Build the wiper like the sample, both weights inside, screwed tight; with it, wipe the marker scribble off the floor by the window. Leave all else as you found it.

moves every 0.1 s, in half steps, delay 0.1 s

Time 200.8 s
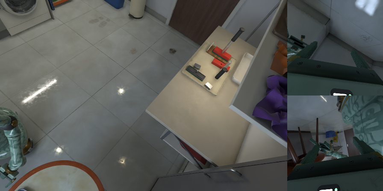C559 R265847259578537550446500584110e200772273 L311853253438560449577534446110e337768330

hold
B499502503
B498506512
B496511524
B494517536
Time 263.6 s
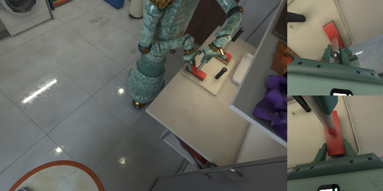C559 R634714437549578461438500421050e537686446 L641690432500600500401500490024e678633493

L497500501500610500500e491526504
L499500502500612500500
L499500502500612500500
L497500501501610498500
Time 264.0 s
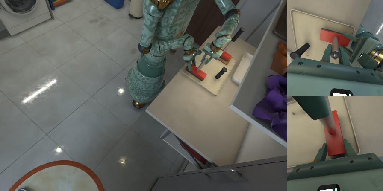C559 R634714437549578461438500421050e537686446 L641690432500600500425500567024e677638494

L497500501501610498500e487522502
L497500501500612500500
L497500501500612500500
L497500501500610500500
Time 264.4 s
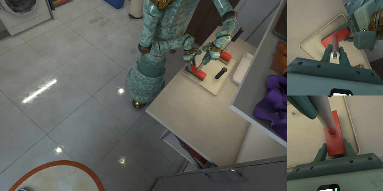C559 R634714437549578461438500421050e537686446 L641690431500600501499499600024e674642494

L497500501500610500500e487524502
L497500501500612500500
L497500501500612500500
L497500501500612500500
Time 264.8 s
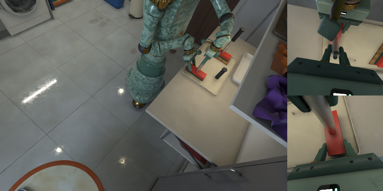C559 R634714437549578461438500421050e537686446 L641690431500600501573499568024e672646495

L497500501500610500500e484522505
L499500502500610500500
L499500502500610500500
L499500502500612500500e483522502
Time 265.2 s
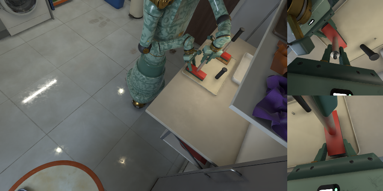C559 R634714437549578461438500421050e537686446 L641690431500600500600500491024e669650495

L499500502500612500500
L499500502500596500512
L499500502500518500500
L500500500500436500500e507492499
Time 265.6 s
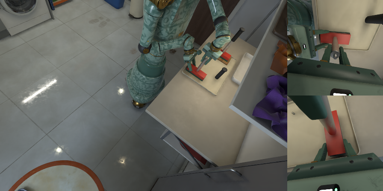C559 R634714437549578461438500421050e537686446 L641690432500600500564500423034e666654496

L500500500500396500500
L500500500500388500500
L500498500500390500500e514482499
L500498500500390500500
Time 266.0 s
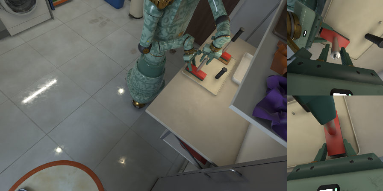C559 R634714437549578461438500421050e537686446 L641690432500600501597500476036e669651496

L500500500500388500500
L500500500500388500500e513484498
L500498500500390500500
L500498500498390499500
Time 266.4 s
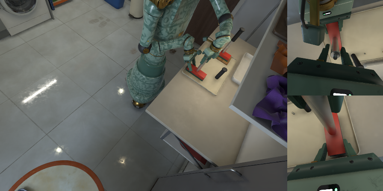C559 R634714437549578461438500421050e537686446 L641690432500600501583499556036e671647495

L500498500498390499500
L500500500500390500500e508486498
L500500500499390502500
L500500500500390500500
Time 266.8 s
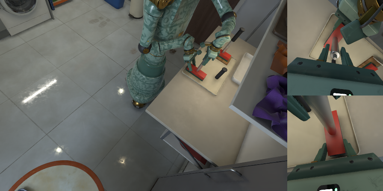C559 R634714437549578461438500421050e537686446 L641690432501600500515500599036e674643494

L499500502500388500500
L497498501500390500500e506482497
L500498500499390502500
L500500500499390502500
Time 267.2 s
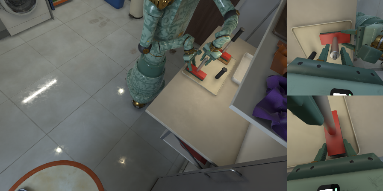C559 R634714437549578461438500421050e537686446 L641690432501600500437500578036e676639494

L500500500500390500500
L500498500500388500500e505480496
L500498500500388500500
L500500500499390502500
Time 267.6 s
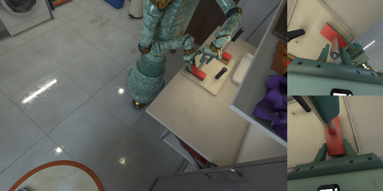C559 R634714437549578461438500421050e537686446 L641690431501600500400501505036e678634493

L500500500499390502500
L499500502500390500500e505482496
L500498500500390500500
L500498500500396500500
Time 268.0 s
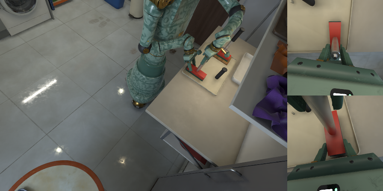C559 R634714437549578461438500421050e537686446 L641690432500600500429501430036e679629492

L500498500500436500500
L500500500500478500500
hold
hold
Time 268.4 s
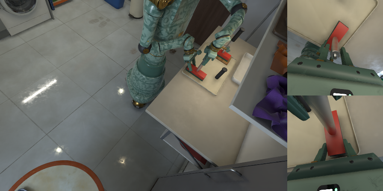C559 R634714437549578461438500421050e537686446 L641690432500600501471501404036e679626491

L500500500500546500464
L500500500500592500500e496524507
L499500502500610500500
L500498500500612500500
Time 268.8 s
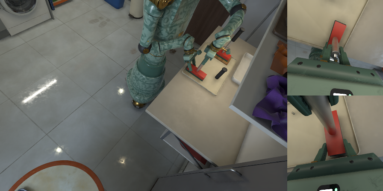C559 R634714437549578461438500421050e537686446 L641690432500600500441501419024e679628492

L500498500500612500500
L498498499500610500500e494524503
L498498499500610500500
L497498501500610500500
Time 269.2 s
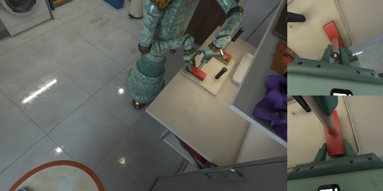C559 R634714437549578461438500421050e537686446 L641690432500600500401500490024e678633493

L499498502500612500500
L497498501500612500500e490524502
L497498501501610498500
L497498501500610500500
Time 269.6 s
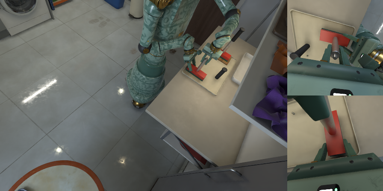C559 R634714437549578461438500421050e537686446 L641690432500600500426500567024e676638494

L497498501500612500500
L497498501500612500500e487522502
L497498501500612500500
L497498501500610500500
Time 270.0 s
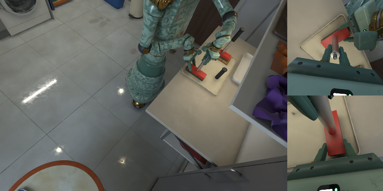C559 R634714437549578461438500421050e537686446 L641690431500600500499500600024e674642495

L497498501500610500500
L497498501500612500500e487522502
L497498501500612500500
L497498501500610500500
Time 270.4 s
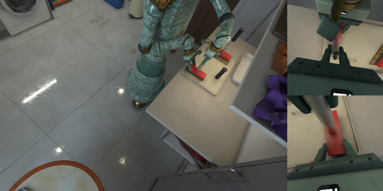C559 R634714437549578461438500421050e537686446 L641690431500600501574500568024e672646495

L499498502500610500500
L499498502500612500500e484522505
L497498501500612500500
L497498501500610500500
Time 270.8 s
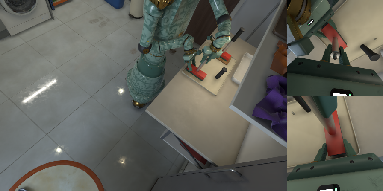C559 R634714437549578461438500421050e537686446 L641690431500600501600500491024e669650496

L499498502500610500500
L499498502500596500512e485518503
L499498502500518500500
L500498500500436500500
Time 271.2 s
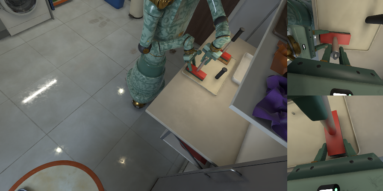C559 R634714437549578461438500421050e537686446 L641690432500600500564500423030e666654496

L501500498500396500500
L500500500500388500500e514486499
L499500502500390500500
L499500502500390500500
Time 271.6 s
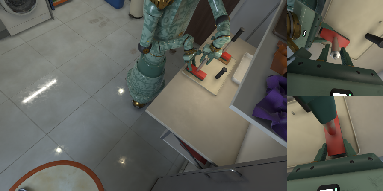C559 R634714437549578461438500421050e537686446 L641690431500600501597500476036e669651496

L500498500500390500500e512482499
L500498500500390500500
L500500500500388500500
L500500500500388500500
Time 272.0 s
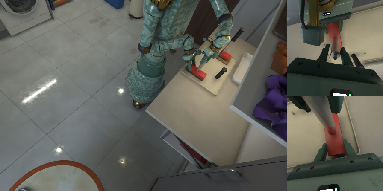C559 R634714437549578461438500421050e537686446 L641690432500600501584499555036e671647495

L500500500500390500500e510486498
L500498500498390499500
L500500500500390500500
L500498500500390500500
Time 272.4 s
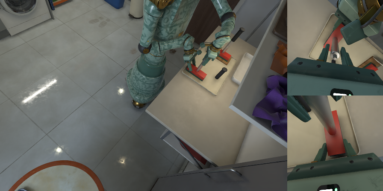C559 R634714437549578461438500421050e537686446 L641690432500600500515500599036e674643495

L500500500500388500500e508484498
L500500500500388500500
L500500500499390502500
L500498500500390500500
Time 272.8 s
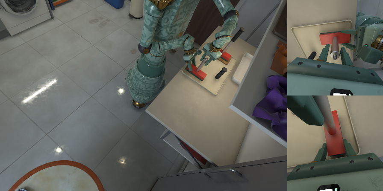C559 R634714437549578461438500421050e537687446 L641691432500600501437500577036e676639494

L499498502500390500500e505482496
L500498500500390500500
L500500500500390500500
L500500500500390500500
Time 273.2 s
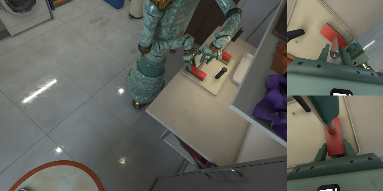C559 R634714437549578461438500421050e537686446 L641690432500600501400500506036e678634493

L500498500500388500500e505484498
L500498500500388500500
L500500500498390499500
L500500500498406499464
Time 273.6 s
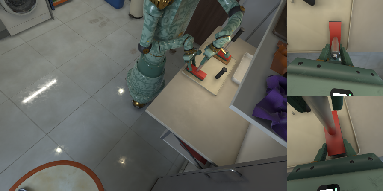C559 R634714437549578461438500421050e537686446 L641690432500600501429501430036e679630492

L500498500499482502500
L499498502499564502500
L499500502500604500500e494526506
L498500499502612501500
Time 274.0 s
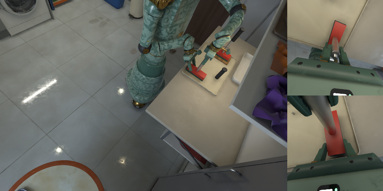C559 R634714437549578461438500421050e537686446 L641690432500600500441500419024e679628492

L498500499500612500500
L499500502500610500500
L499500502500610500500e494524503
L498500499500610500500
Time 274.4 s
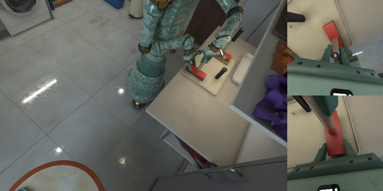C559 R634714437549578461438500421050e537686446 L641690432500600500401500490024e678633493

L498500499500612500500
L497500501500612500500
L497500501500610500500e491524504
L497498501500610500500
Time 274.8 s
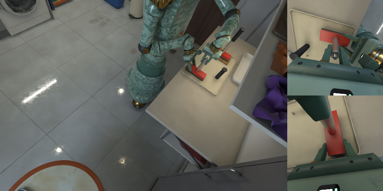C559 R634714437549578461438500421050e537686446 L641690432500600500426500567024e677638494

L497498501500612500500
L497498501500612500500
L497498501500610500500e487522502
L497498501500610500500
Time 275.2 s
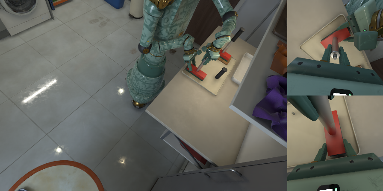C559 R634714437549578461438500421050e537686446 L641691432500600500500500600024e675642494

L497498501500610500500
L497498501500610500500
L497498501500612500500e486522504
L497498501500612500500
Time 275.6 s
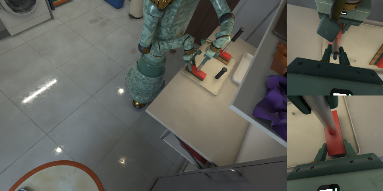C559 R634714437549578461438500421050e537686446 L641691431500600501573499568024e672646495

L497498501500612500500
L500498500500612500500
L500500500500612500500e485522503
R499502502 L500500500500612500500
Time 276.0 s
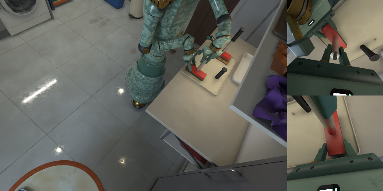C559 R634714437549578461438500422050e537686446 L641690432500600501600500492025e670650495

L498500499500614500500
L498500499500606500500e481518501
L497500501500566500500
L499500502500524500500
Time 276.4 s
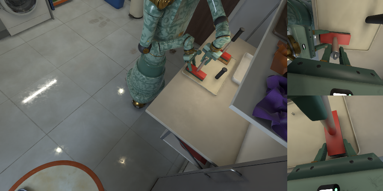C559 R634714437549578461438500422050e537686446 L641690431500600500563500422025e666654496

hold
hold
L499500502500502500520
hold
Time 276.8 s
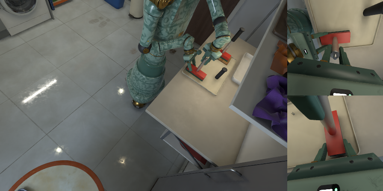C559 R634714437549578461438500422050e537686446 L641690431500600500554500416024e665655496

hold
hold
L500492500
L500460500
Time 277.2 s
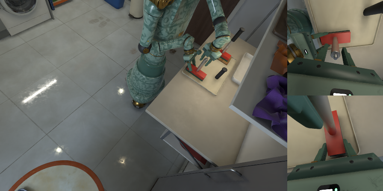C559 R634714437549578461438500422050e537686446 L641690432500600500554500416044e665655496

L503428499500496500500
L517430498500484500500
L531452496500472500512
L540474497500466500500
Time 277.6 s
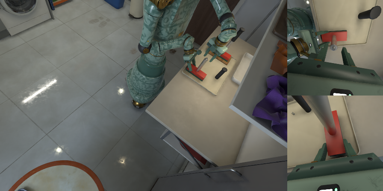C559 R634714437549578461438500422050e537686446 L643678431500600500560500420044e671645494

L543490496500464500500
L545498497500462500500
L543500496500462500500e510498510
L543500496500464500500
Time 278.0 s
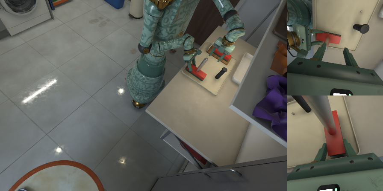C559 R634714437549578461438500422050e536686446 L653676430500600500580500440056e676640495

L542504497500464500500
L542506497500462500500
L539510496500462500500
L536516496500464500500
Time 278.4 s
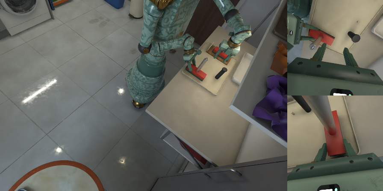C559 R634714437549578461438500422050e536686446 L662677430500600501594500465056e678640497

L536520496498464499500
L538522497499462497500
L535524498501462498500
L533526497500464500500
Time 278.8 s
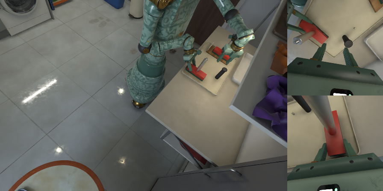C559 R634714437549578461438500422050e536686446 L670682429500600501600500493056e679640498

L533526497498464499500
L535526498498462499500
L536524496500462500500
L531524496500466500500
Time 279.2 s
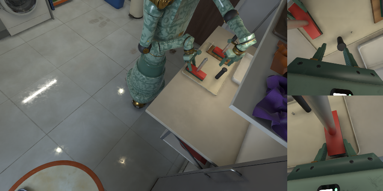C559 R634714437549578461438500422050e536686446 L678688428500600501598500521056e679642499

L529522497498470499500
L522516498498476499500
L514510499500476500500
L505504498500446500500
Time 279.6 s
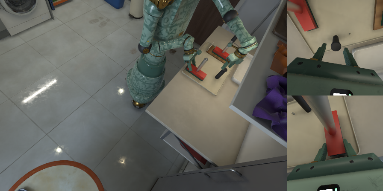C559 R634714437549578461438500422050e536686446 L683692428500600500591500541056e678643499

L502500501500412500500
L499498502500396500500
L500498500500392500500e498502499
L500498500500390500500
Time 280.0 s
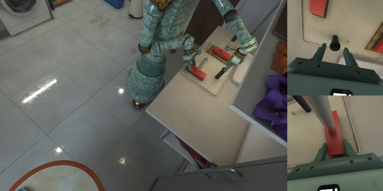C559 R634714437549578461438500422050e536686446 L684692428500600500547500588056e679642499

L500500500500390500500
L500500500500390500500
L499500502500390500500
L499498502500392500500
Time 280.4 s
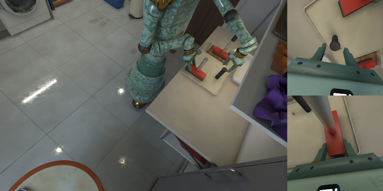C559 R634714437549578461438500422050e536686446 L684692428500600500467500594056e679642499

L500498500500392500500
L500498500500390500500
L500500500500390500500
L500500500500390500500
